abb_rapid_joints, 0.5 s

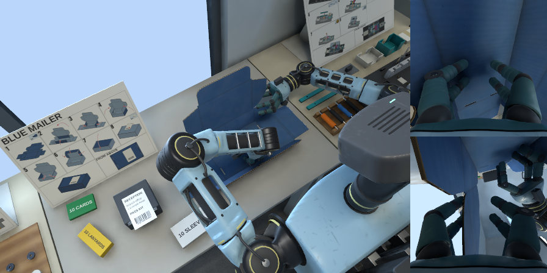R joints 52 50 -63 79 -31 63 10, 520 -109 888, 1 98 -18, -97 6 22, 41, tips 19 -29 131, 19 28 131, -19 28 131, -19 -28 131. L joints 108 12 -120 116 -111 65 109, 418 1 808, 41 -2 -91, 91 -3 41, 37, tips 19 27 131, 19 -26 131, -19 -26 131, -19 28 131. Torso joints 603. Base. Camera 21 344 1752, 48 -22 -85, -51 -86 -6
T_ROB_R: MoveAbsJ [52.0,49.6,-62.7,78.9,-30.6,63.3,9.7], vmax, fine, tool0;
T_ROB_R: g_MoveTo 40.8;
T_ROB_R: Set_thumb [18.6,-28.6,130.9];
T_ROB_R: Set_index [18.6,28.4,130.9];
T_ROB_R: Set_middle [-18.6,28.4,131.2];
T_ROB_R: Set_ring [-18.6,-27.8,130.9];
T_ROB_L: MoveAbsJ [107.8,12.1,-119.9,116.2,-111.5,64.6,108.8], vmax, fine, tool0;
T_ROB_L: g_MoveTo 36.9;
T_ROB_L: Set_thumb [18.5,27.5,130.8];
T_ROB_L: Set_index [18.6,-25.6,131.0];
T_ROB_L: Set_middle [-18.6,-25.8,131.0];
T_ROB_L: Set_ring [-18.6,28.1,131.1];
Set_torso [602.5];
Set_base [0.0,0.0,0.0];

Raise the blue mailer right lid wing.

T_ROB_R: MoveAbsJ [38.2,59.2,-56.0,95.9,-31.3,57.5,-19.9], vmax, fine, tool0;
T_ROB_R: g_MoveTo 36.0;
T_ROB_R: Set_thumb [18.9,-24.5,130.3];
T_ROB_R: Set_index [18.6,28.5,131.6];
T_ROB_R: Set_middle [-18.6,28.6,130.9];
T_ROB_R: Set_ring [-18.6,-27.8,131.7];
T_ROB_L: MoveAbsJ [106.9,11.5,-121.0,115.7,-113.3,64.2,110.0], vmax, fine, tool0;
T_ROB_L: g_MoveTo 58.0;
T_ROB_L: Set_thumb [18.5,27.8,130.6];
T_ROB_L: Set_index [18.6,-46.1,133.1];
T_ROB_L: Set_middle [-18.6,-45.3,133.2];
T_ROB_L: Set_ring [-18.6,28.4,131.2];
Set_torso [601.4];
Set_base [-0.1,0.0,0.0];
